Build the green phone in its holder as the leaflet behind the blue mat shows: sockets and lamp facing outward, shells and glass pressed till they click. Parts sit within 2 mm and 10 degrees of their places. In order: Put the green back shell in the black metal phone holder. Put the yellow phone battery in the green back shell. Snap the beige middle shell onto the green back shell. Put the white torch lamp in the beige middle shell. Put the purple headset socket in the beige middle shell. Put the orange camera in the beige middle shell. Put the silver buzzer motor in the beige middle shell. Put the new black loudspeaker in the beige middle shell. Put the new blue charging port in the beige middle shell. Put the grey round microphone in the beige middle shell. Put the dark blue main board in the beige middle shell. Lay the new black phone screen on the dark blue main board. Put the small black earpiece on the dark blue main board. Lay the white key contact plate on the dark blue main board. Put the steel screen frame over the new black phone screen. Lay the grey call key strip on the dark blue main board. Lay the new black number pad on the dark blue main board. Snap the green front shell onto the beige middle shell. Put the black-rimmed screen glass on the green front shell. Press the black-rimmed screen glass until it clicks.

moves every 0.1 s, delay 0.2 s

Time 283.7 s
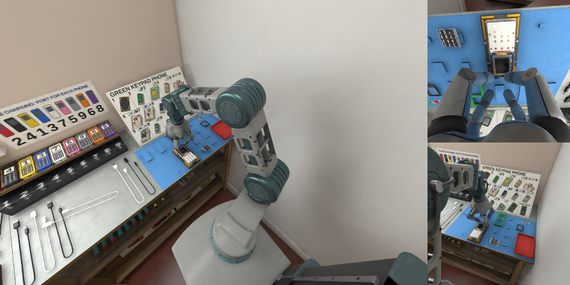C550 R462647379490599513401489511029t500476658i524500658m500524658r476500658e520556328

R515495544500526498500t500503499i495500498m500495498r504500498
R517496546501527498500t500511495i484500492m500484492r516500492
R517497546502527499500t500516491i477500485m500477485r523500485
R517499546502527499500t500498502i505500504m500505504r496500504
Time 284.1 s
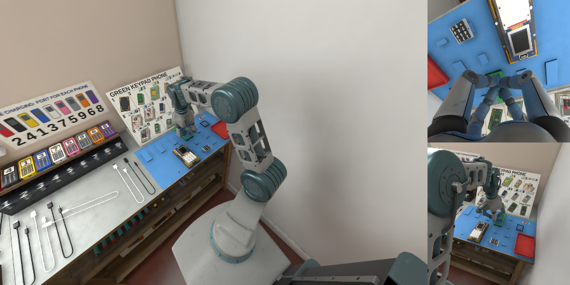C550 R467646394496599515409491541012t500483655i515500654m500514654r485500653e517559334

R516500546503527499500t500493504i508500505m500507504r492500505e486517526
R515502546504527499500t500494505i508500506m500507506r492500506e485519526
R516504545504527499500t500501500i498500500m500498500r501500500e484520527
R515507543504525499500t500498501i502500501m500503501r498500501
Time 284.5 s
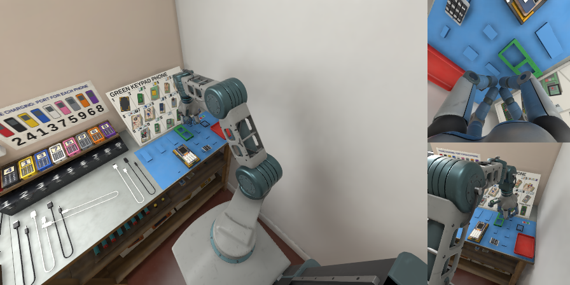C550 R474645414504598517432490573013t500483656i515500655m500515655r485500655e513564345

R514510540505523499500t500499501i502500501m500502501r498500501
R513513536505521499500r497500502
R511515533505519499500m500501501
R509515529505516499500
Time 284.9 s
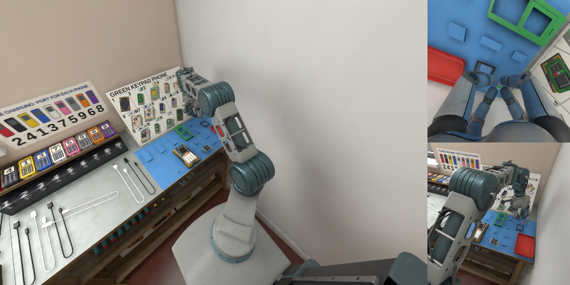C550 R481649432511598519462487592017t500481657i517500657m500518657r483500657e506573356

R508514524504513500500
R506510517503509500500
R504506511503506499500
hold
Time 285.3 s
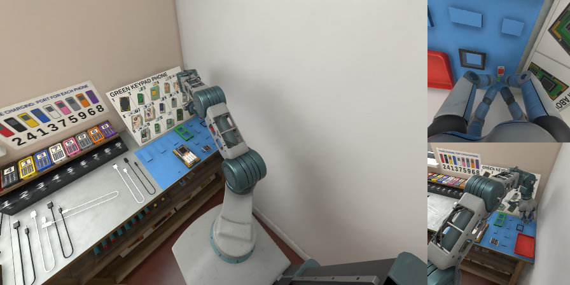C550 R485655443516597520484482597018t500481658i518500657m500518657r481500658e500581365

R500501501
R500500500500500500500
hold
hold
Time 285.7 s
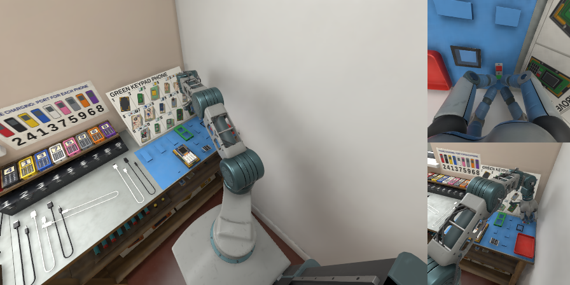C550 R486656445518596522487481597018t500481658i518500657m500518657r481500658e498584367

R500502500
R500505500
R500508500
R500509500
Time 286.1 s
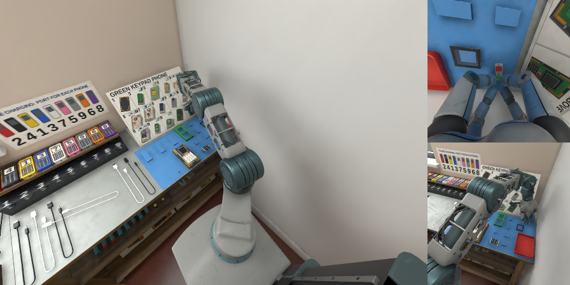C550 R486656445518596521488481597018t500481658i518500657m500518657r481500658e498584367

R500507500
R500504500
hold
R500501500
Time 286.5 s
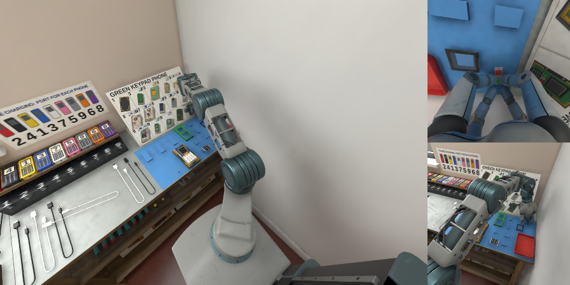C550 R485659445518596521488481597018t500481658i518500657m500518657r481500658e498585367

Rt500506500i495500500m500495500r506500500
hold
Rt500506500m500495500r506500500
R500500500t500503498i497500499m500498499r502500499
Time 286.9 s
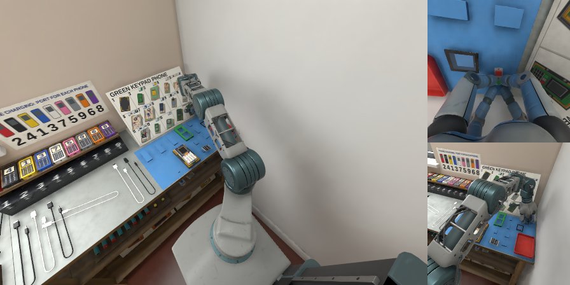C550 R485660445518596521487481597012t500484659i517500658m500515658r485500658e499585367

Rt500504497i496500497r502500498
Rt500505498i494500498m500497499r503500499
Ri494500498m500497499r503500499
hold
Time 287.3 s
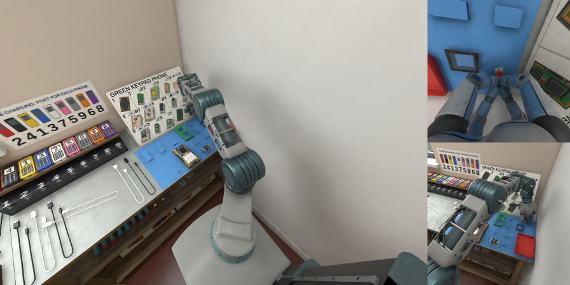C550 R485660445518596521487481597009t500485658i516500658m500513657r488500657e499585367

hold
R500499500
R500496498499498500500
R498492492498492500500
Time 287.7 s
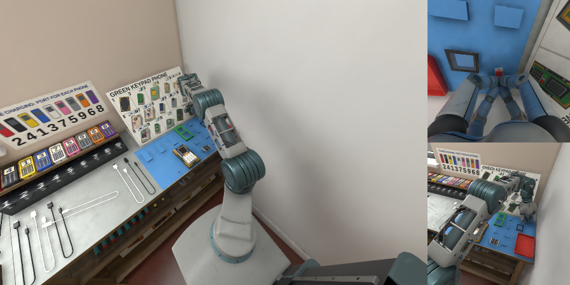C550 R485660445517596521487481597008t500485659i516500658m500512657r489500657e499585367

R497488484495484499500
R495484475492474498500
R493482467490466498500e516479481
R493483460489460499500
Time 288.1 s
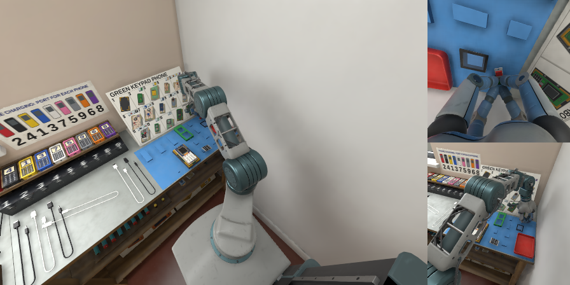C550 R484656441515597519471486595007t500486659i517500659m500512657r489500657e500581365

R493485457489457500500
R492489457489455501500
R492491456490455502500
R492494456491455503500
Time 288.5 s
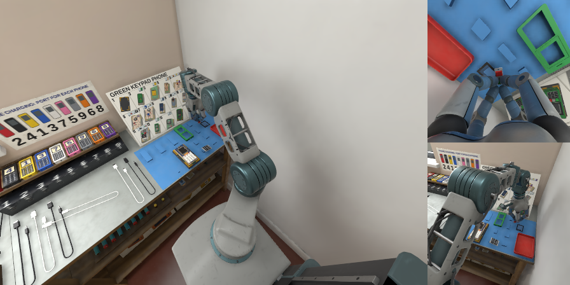C550 R481649424508599512422499563007t500486659i517500659m500512657r489500657e508571356

R491496456492455504500
R491498457493454504500
R492500457494454505500e517493483
R492501456495455507500
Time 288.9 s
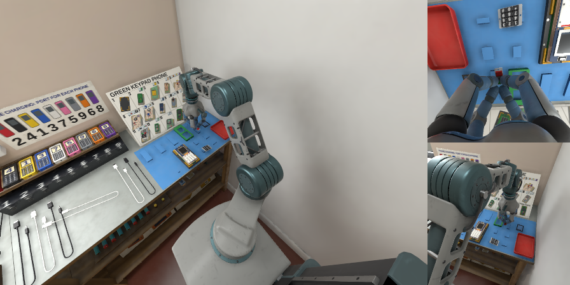C550 R477647402499600502400499493007t500486659i517500659m500512657r489500657e518562344

R492502457495455508500
R491502458496456509500
R492503460497458509500
R493504461499460510500
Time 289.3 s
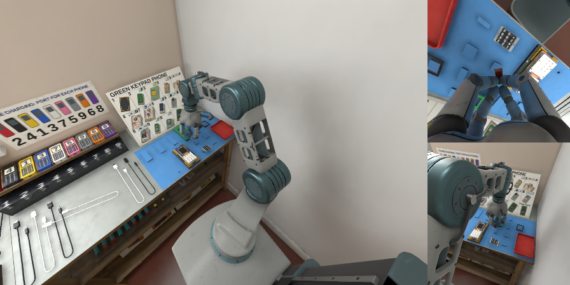C550 R474648386491599493421489440007t500486659i517500659m500512657r489500657e523560339

R493505464499462510500t500501500i498500500m500499501r500500501
R494504468500467510500
R495504473500472509500
R496502480500480506500t500501499
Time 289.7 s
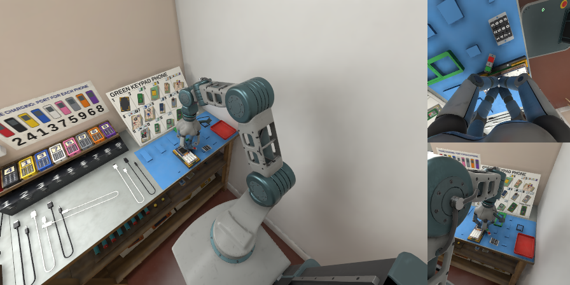C550 R471649370484598485469481407006t500488658i513500658m500512658r488500658e527558334

R497502488500488504500
R499501495500494502500m500499499
R500500498
hold
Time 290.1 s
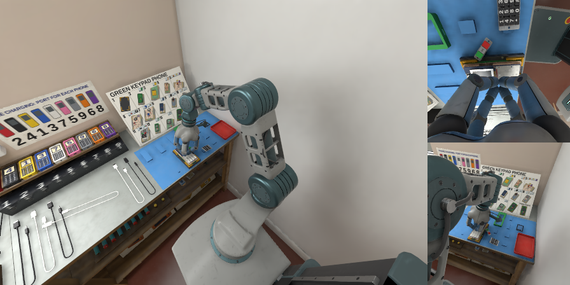C550 R469650362481596481495480402006t500488658i513500658m500512658r488500658e529557331

hold
R501500502499503501500
R502499505499507502500
R504499510498512504500
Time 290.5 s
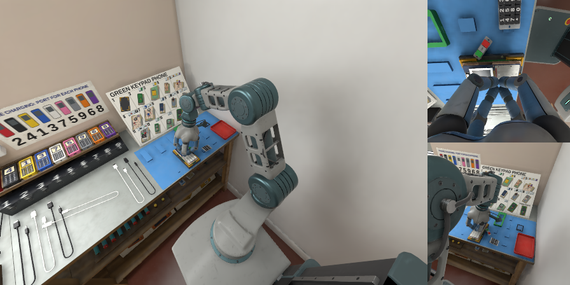C550 R469650362480596481496480402006t500488658i513500658m500513658r488500658e529557331

R505498513497516506500
R507499516495519507500e515505504
R508500518494522508500t500495500i505500500m500505500r495500500
R508502519492523509500t500494500r494500500
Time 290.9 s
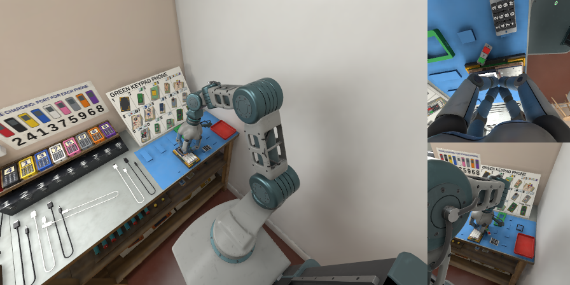C550 R471650366471594482479475405006t500488658i513500658m500513658r488500658e532557332

R507505520491522509500i505500500m500505500
R506507518492520508500
R506509515493517507500
R505508510494512506500
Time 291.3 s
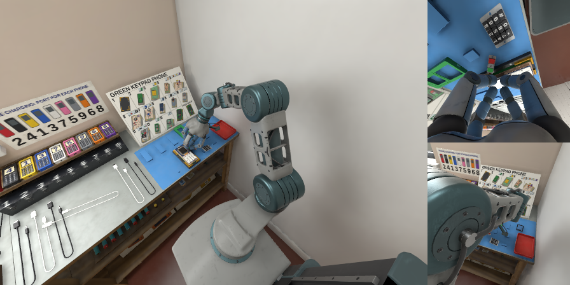C550 R473651375454587484454461420016t500482658i517500658m500517658r483500658e537560336

R503506507496507504500
R501503503498504502500
hold
hold
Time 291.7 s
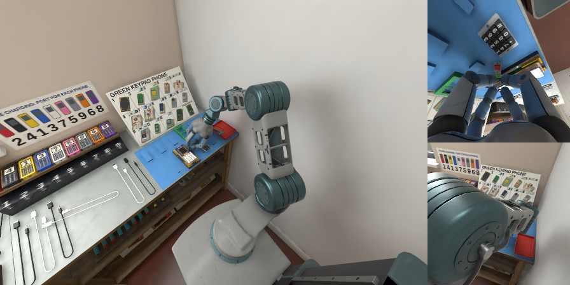C550 R474654379445582485445451432018t500482658i518500658m500518658r482500658e540563340

R500503500
R500505501499499500500
R500508501497499500500
R501510501497499500500
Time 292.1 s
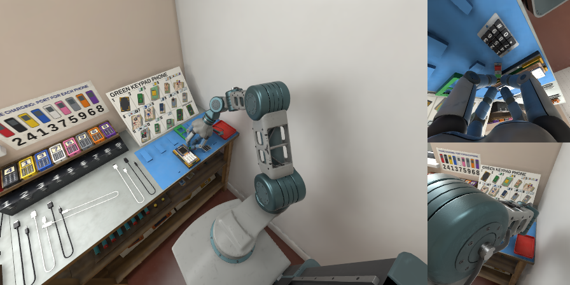C550 R474655379445582485445451432018t500482658i518500658m500518658r482500658e540563340

R500508501
R500504500499500500500
hold
hold
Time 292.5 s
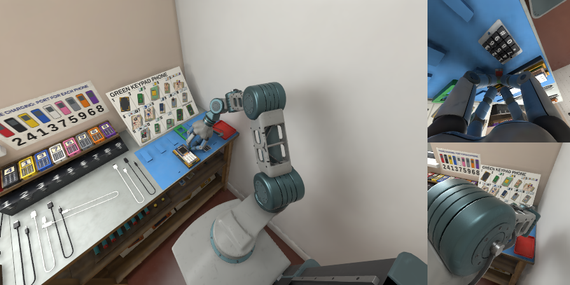C550 R475658379445582482446449433018t500482658i518500658m500518658r482500658e540565344

Rt500506500i494500500m500494500r506500500
hold
Rt500506499m500494499r506500499
Rt500503498i495500498m500496498r505500498
Rr503500498
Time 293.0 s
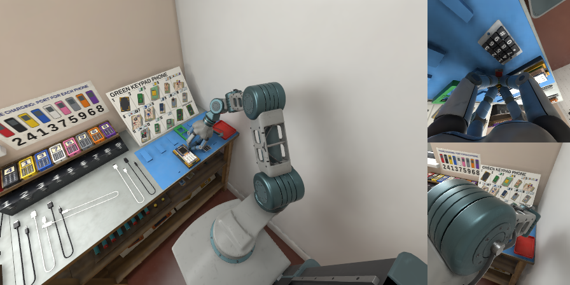C550 R475658379445582482446449434010t500485658i515500658m500515658r486500658e540566344

Ri495500497
hold
hold
R500499500
